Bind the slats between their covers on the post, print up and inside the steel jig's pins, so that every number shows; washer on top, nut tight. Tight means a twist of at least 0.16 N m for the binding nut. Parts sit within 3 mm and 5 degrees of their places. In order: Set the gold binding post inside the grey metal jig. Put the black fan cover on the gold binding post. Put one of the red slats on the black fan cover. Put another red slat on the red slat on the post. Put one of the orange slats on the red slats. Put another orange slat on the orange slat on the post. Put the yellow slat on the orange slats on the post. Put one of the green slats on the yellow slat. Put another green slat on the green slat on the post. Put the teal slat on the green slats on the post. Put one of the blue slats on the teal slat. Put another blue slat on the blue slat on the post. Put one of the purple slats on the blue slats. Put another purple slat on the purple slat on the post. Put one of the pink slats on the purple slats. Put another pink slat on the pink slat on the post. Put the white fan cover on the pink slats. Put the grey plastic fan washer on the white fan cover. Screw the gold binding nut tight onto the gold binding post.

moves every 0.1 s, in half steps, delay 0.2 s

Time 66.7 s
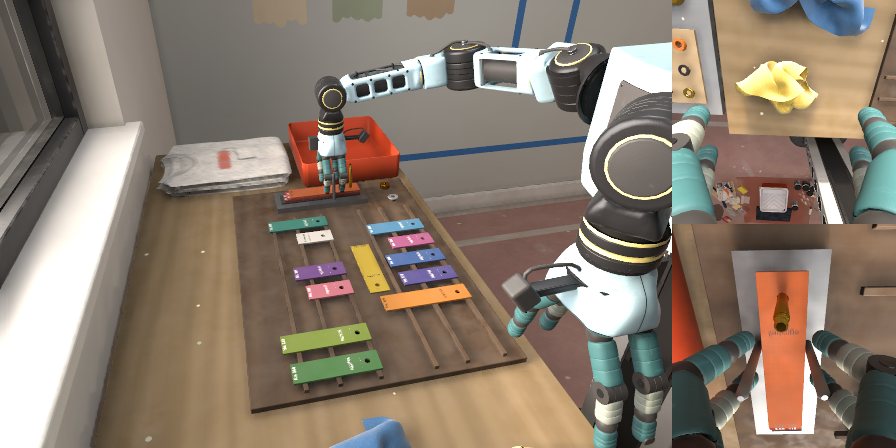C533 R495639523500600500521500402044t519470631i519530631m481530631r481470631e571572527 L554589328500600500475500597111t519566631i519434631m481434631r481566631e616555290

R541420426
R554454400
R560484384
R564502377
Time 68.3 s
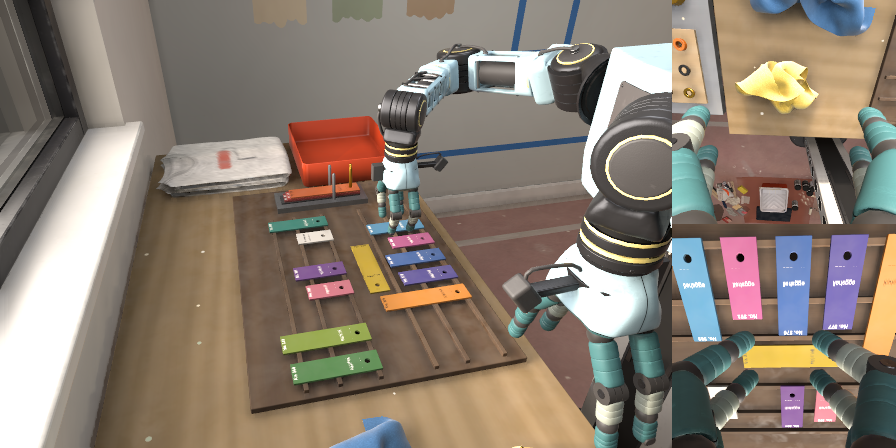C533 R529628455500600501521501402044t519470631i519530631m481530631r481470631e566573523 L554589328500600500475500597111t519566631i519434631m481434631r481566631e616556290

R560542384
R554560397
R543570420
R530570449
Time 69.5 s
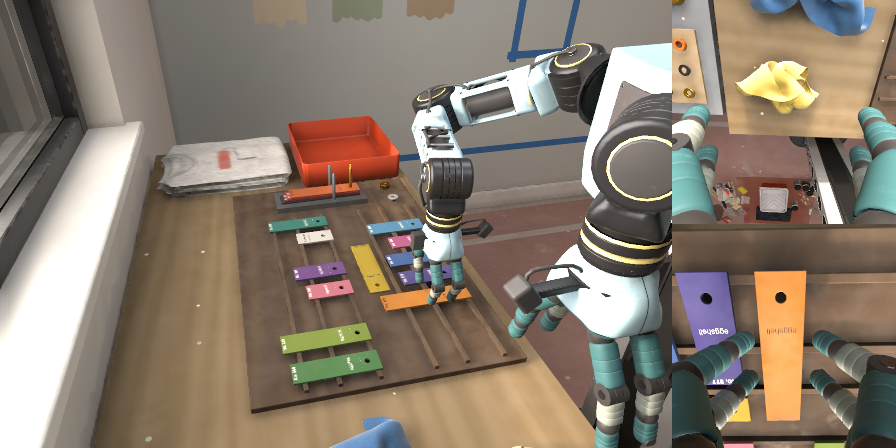C533 R543644426500600500521500402044t519470631i519530631m481530631r481470631e553589502 L554589328500600500475500597111t519566631i519434631m481434631r481566631e616556290

R501510501
R500520503
R500528503
R501528501
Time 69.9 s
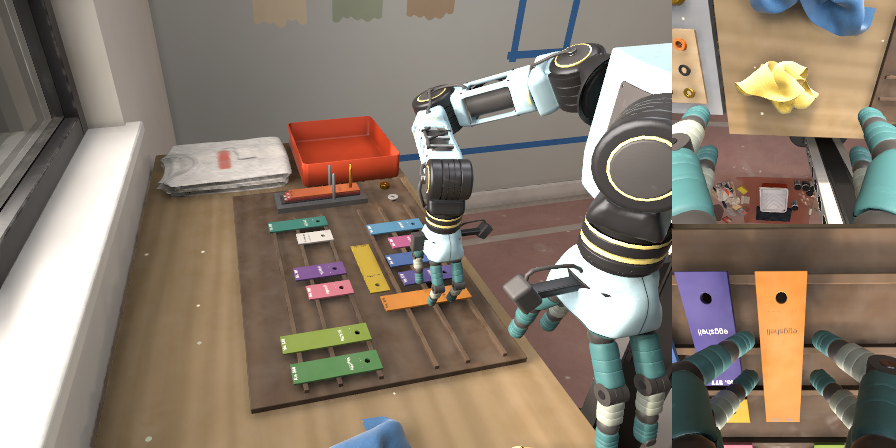C533 R543645426500600500522500402044t519470631i519530631m481530631r481470631e553589502 L554589328500600500475500597111t519566631i519434631m481434631r481566631e616556290

hold
R501510501
hold
hold
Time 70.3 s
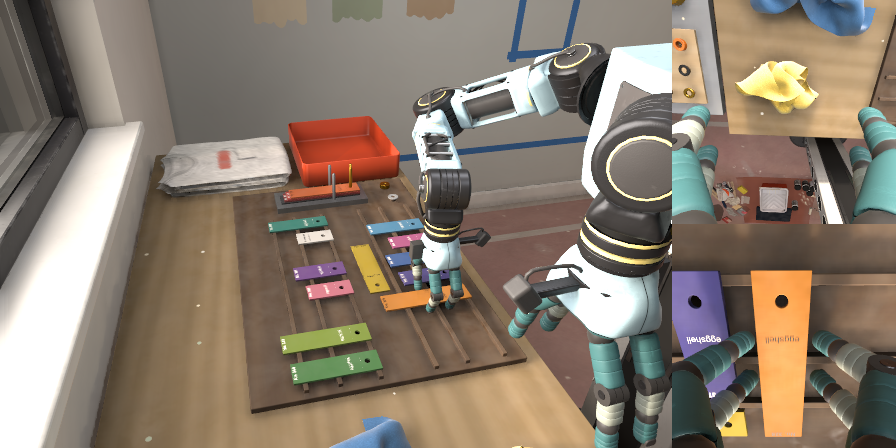C533 R543649426500600500522500402044t519470631i519530631m481530631r481470631e554591502 L554589328500600500475500597111t519566631i519434631m481434631r481566631e616556290

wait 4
R502498504
hold
hold
hold
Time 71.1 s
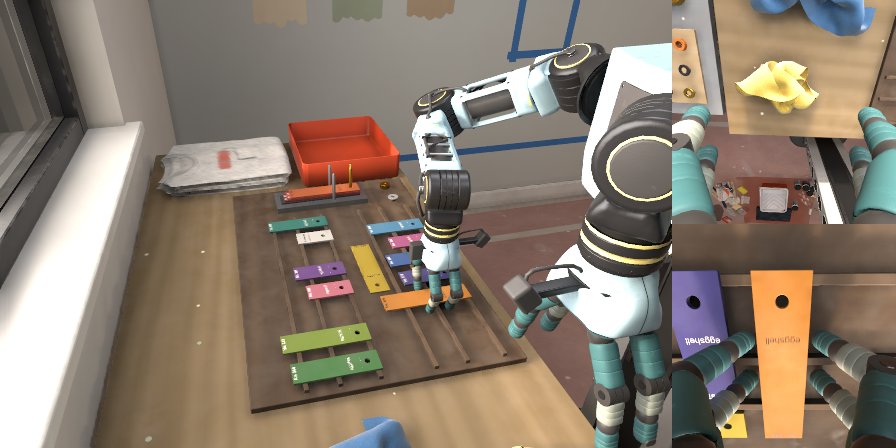C533 R543650427500600500522500402044t519470631i519530631m481530631r481470631e554591502 L554589328500600500475500597111t519566631i519434631m481434631r481566631e616556290

hold
Rt500505500i500495500m500495500r500505500
hold
Rr500505500
Rt500499500i500500501m500495500r500505500
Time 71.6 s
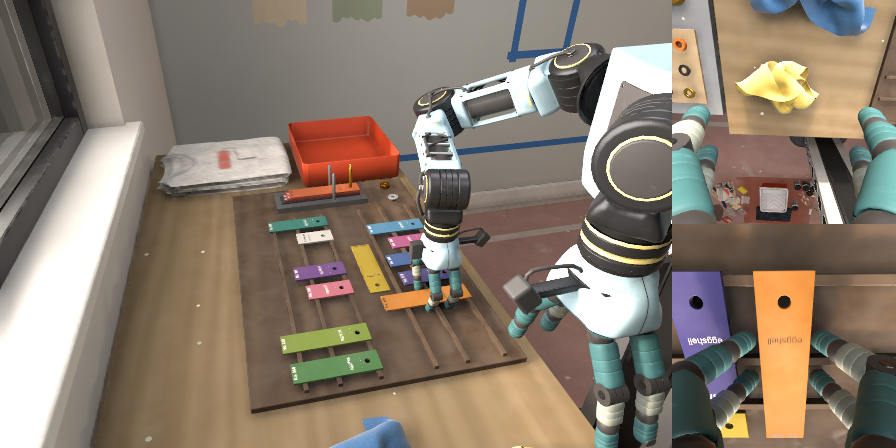C533 R543649427500600500522500402040t519472631i519528631m481528631r481471631e554591502 L554589328500600500475500597111t519566631i519434631m481434631r481566631e616556290

Rt500502499i500496499m500496499r500504499
Rt500506499i500490498m500491498r500509498
Rt500509498i500485496m500486496r500514496
Ri500487496
R503488500
R503464500i500488497
R499432504
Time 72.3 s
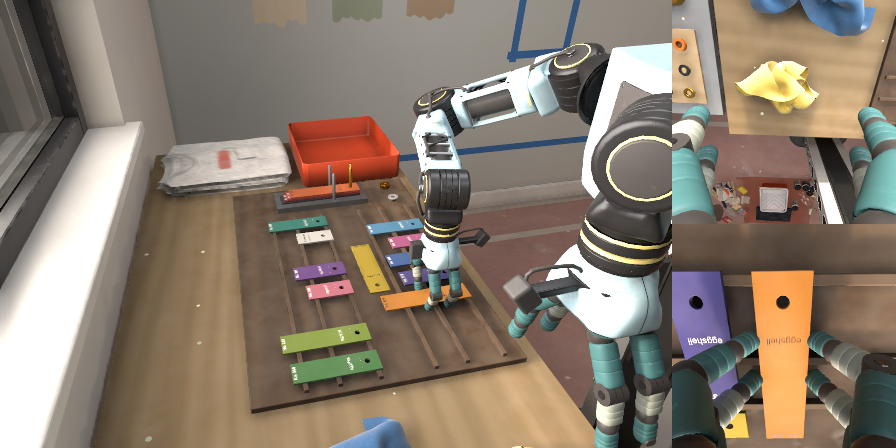C533 R543649427500600500522500402035t519474631i519525631m481526631r481474631e554591502 L554589328500600500475500597111t519566631i519434631m481434631r481566631e616556290

R495400514e488456513
R485388535
R471392561
R458412587
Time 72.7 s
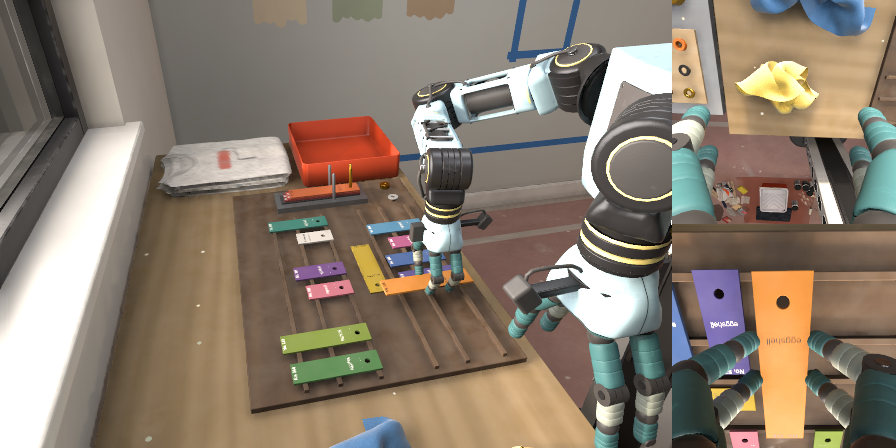C533 R543638428500600500522500402035t519474630i519525631m481526631r481474631e553587503 L554589328500600500475500597111t519566631i519434631m481434631r481566631e616556290

R448436607
R443460621
R439478629
R438490630
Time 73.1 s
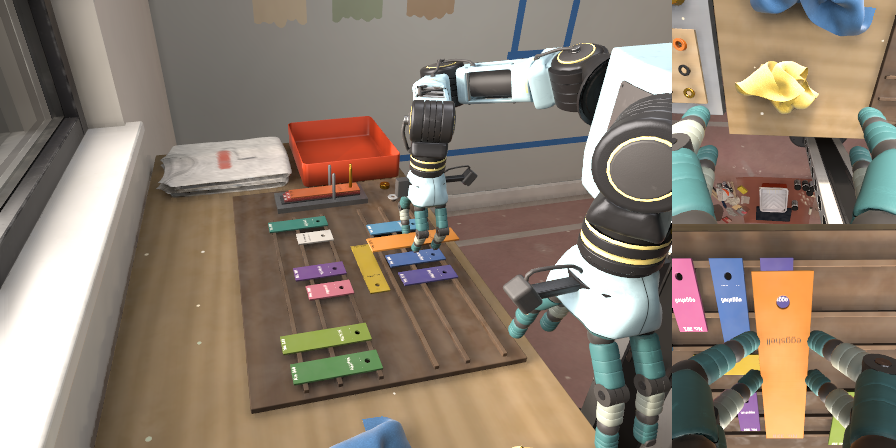C533 R536625441500600500522500402035t519474630i519525631m481526631r481474631e557578513 L554589328500600500475500597111t519566631i519434631m481434631r481566631e616556290

R438496630
R438498630
R438498630
R438498630
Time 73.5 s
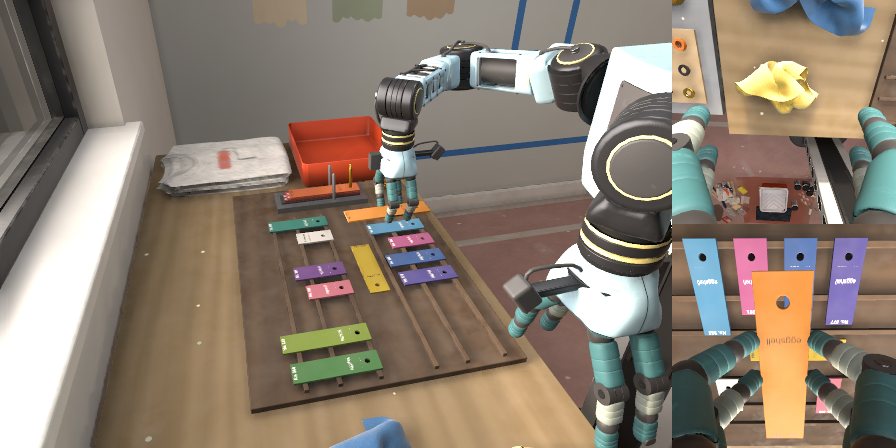C533 R526623462501600500522499402035t519474630i519525631m481526631r481474631e568572524 L554589328500600500475500597111t519566631i519434631m481434631r481566631e616556290

R438500630
R438500630
R436498629
R438498627
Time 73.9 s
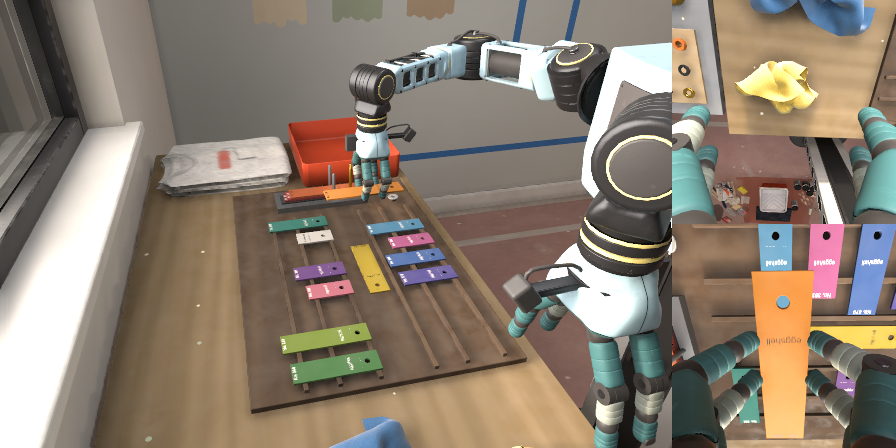C533 R515623484501600500522499402035t519474630i519525631m481526631r481474631e575567530 L554589328500600500475500597111t519566631i519434631m481434631r481566631e616556290

R438498627
R439502626
R439504626
R448514607
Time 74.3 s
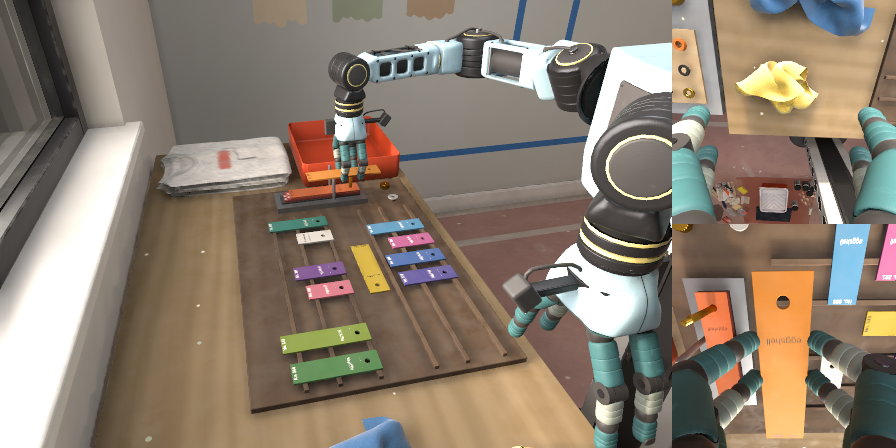C533 R505623505501600499522499402035t519474630i519525631m481526631r481474631e577567531 L554589328500600500475500597111t519566631i519434631m481434631r481566631e616556290

R464526578
R479528546
hold
R497508506
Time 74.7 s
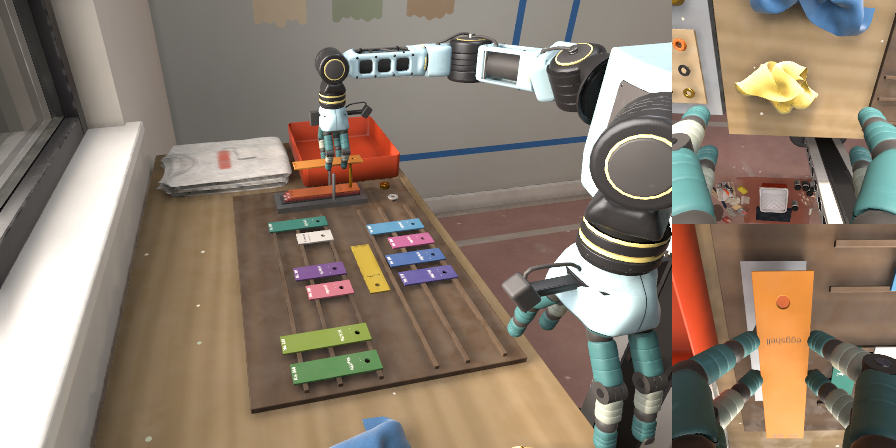C533 R496625522501600499522499402035t519474630i519525631m481526631r481474631e573569528 L554589328500600500475500597111t519566631i519434631m481434631r481566631e616556290

R501502499
hold
hold
hold
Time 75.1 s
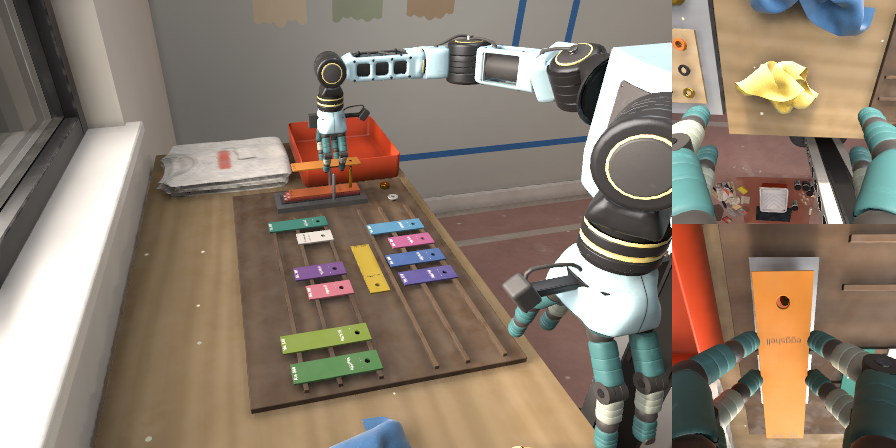C533 R496627523500600500522500402035t519474630i519525631m481526631r481474631e572570528 L554589328500600500475500597111t519566631i519434631m481434631r481566631e616555290

hold
R503498497
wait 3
R501500499
R501504499500502500500e494498497
R501514499e494496497
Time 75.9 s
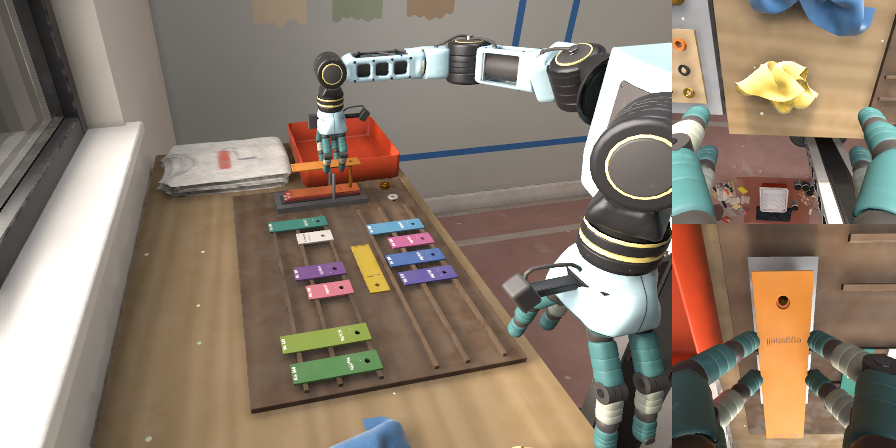C533 R495627523500600500522500402035t519474630i519525631m481526631r481474631e572570528 L554589328500600500475500597111t519566631i519434631m481434631r481566631e616555290

R501522499e497500497
R501532499
R503538500
R503552500
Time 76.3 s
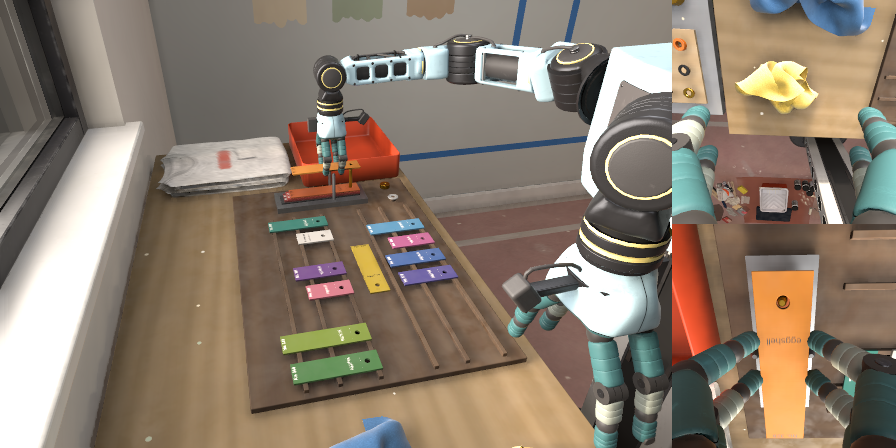C533 R495630523500600500521500402035t519474630i519525631m481526631r481474631e572569528 L554589328500600500475500597111t519566631i519434631m481434631r481566631e616556290

R503562497
R503560497
R501550499
R501530499
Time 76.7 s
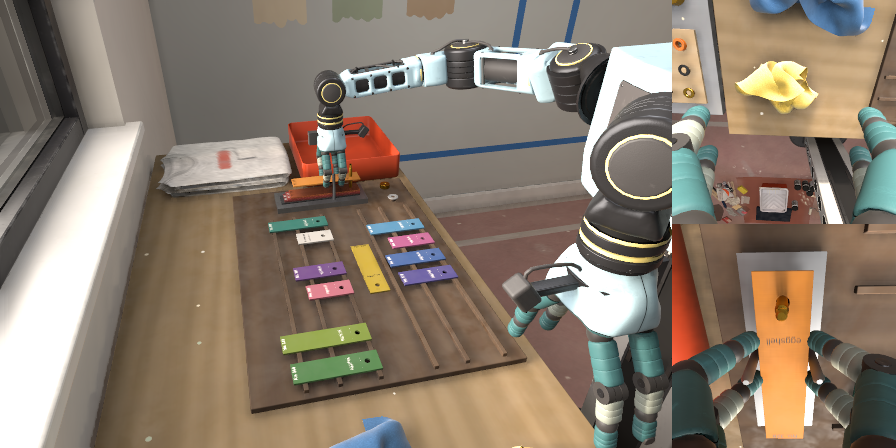C533 R495639523501600500521500402035t519474630i519525631m481525631r481474631e571571527 L554589328500600500475500597111t519566631i519434631m481434631r481566631e616555290

R504514498
hold
hold
hold
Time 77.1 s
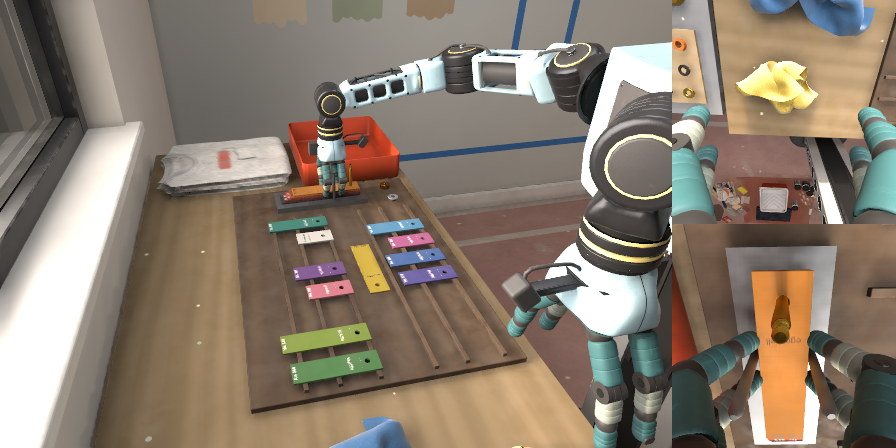C533 R495644523500600500521500402035t519474630i519525631m481525631r481474631e570573526 L554589328500600500475500597111t519566631i519434631m481434631r481566631e616555290

Rt500506499i500491498m500491498r500510498
Rt500502499i500497499m500497499r500503499
Rt500499500i500501500m500501500r500499500
Rt500497500i500503500m500503500r500497500
Rt500497500i500503500m500503500
Rr500498500
R501494499t500499500
R503474500i500502500m500501500
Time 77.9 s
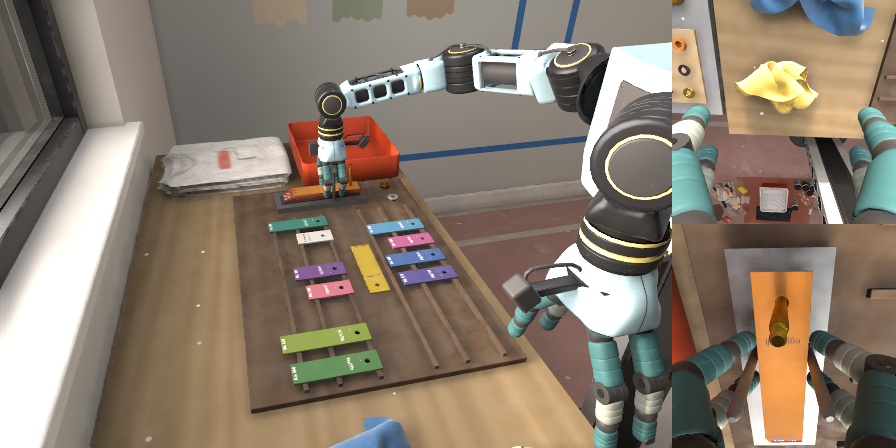C533 R495644523500600500521500402041t519471631i519528631m481528631r481471631e570573526 L554589328500600500475500597111t519566631i519434631m481434631r481566631e616555290

R503446500m500502500r500499500
R501410499
R504388493500502500500
R511392464500518500500
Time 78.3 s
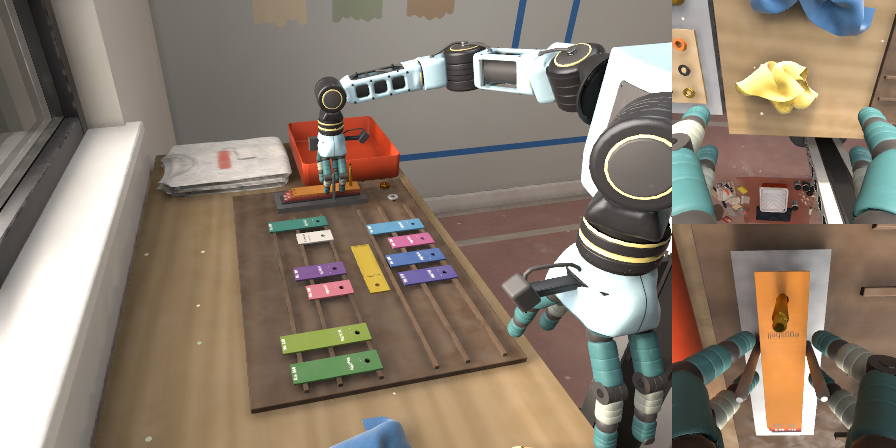C533 R495639523500600500521500402043t519470630i519530631m481529630r481470631e571572527 L554589328500600500475500597111t519566631i519434631m481434631r481566631e616555290

R520416434500536500500
R530454405499554499500
R533482390499566499500
R536504381499572499500
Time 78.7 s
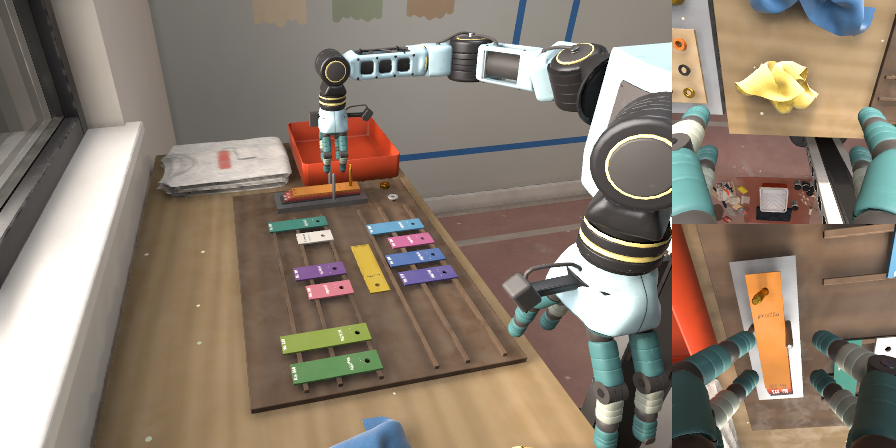C533 R497624517500600501509501400044t519470630i519530631m481530630r481470631e573568528 L554589328500600500475500597111t519566631i519434631m481434631r481566631e616555290

R536512378499574499500
R536516378499574499500
R537516379499574499500e477512484
R537516379497574500500
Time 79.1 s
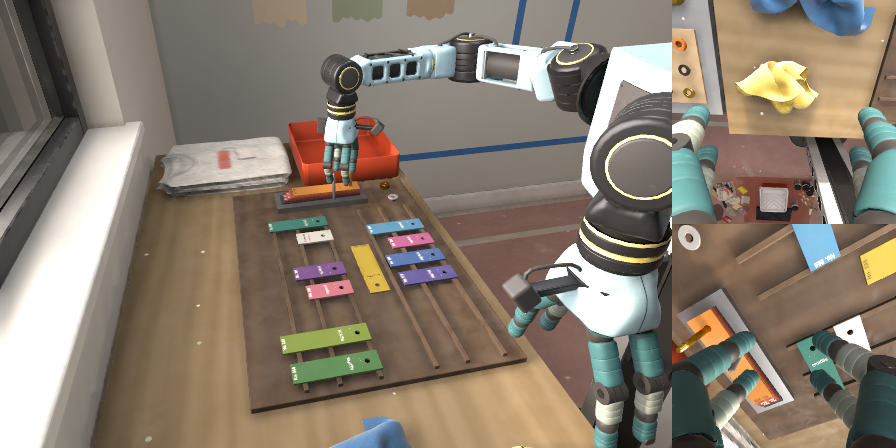C533 R502623498500600501470501405044t519470630i519530631m481530630r481470631e573569528 L554589328500600500475500597111t519566631i519434631m481434631r481566631e616555290

R537516379497574500500
R537518379497574500500
R536522381499574499500
R535528382499574499500
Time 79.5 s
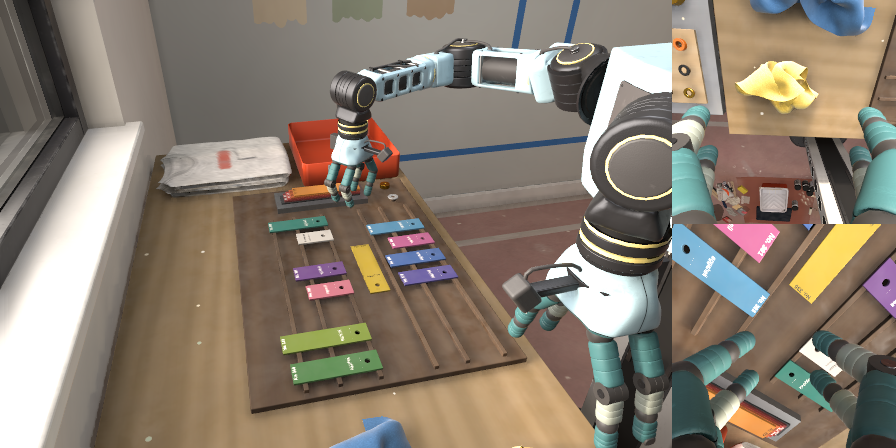C533 R507626481500600501438500422044t519470630i519530631m481530630r481470631e569571526 L554589328500600500475500597111t519566631i519434631m481434631r481566631e616555290

R533538387497574500500
R531554395499568501500
R529568410499556501500
R521570435499538501500
